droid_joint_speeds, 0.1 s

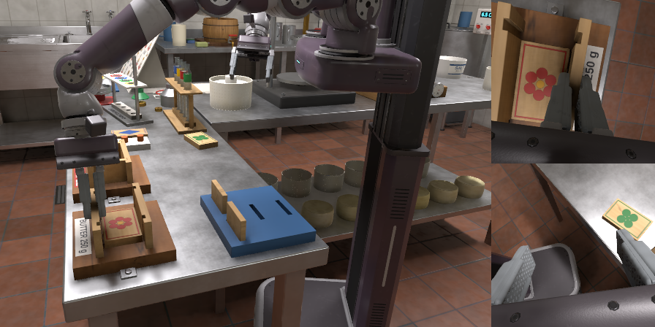R joints 8 12 40 130 91 43 -6, 278 -65 185, 7 68 -73, 100 -8 2, 94. L joints 30 84 -6 51 151 -53 102, 504 551 68, -16 36 -92, 91 41 0, 11. Torso joints 832. Base. Camera 231 1138 413, 4 -92 -39, -100 -6 3

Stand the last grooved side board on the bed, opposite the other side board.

[0.00, 0.00, 0.00, 0.00, 0.00, 0.00, -0.01, 0.00, 0.01, -0.02, 0.01, 0.03, -0.01, 0.03, 0.01, 0.68, 0.000, 0.000, 0.000, 0.00]
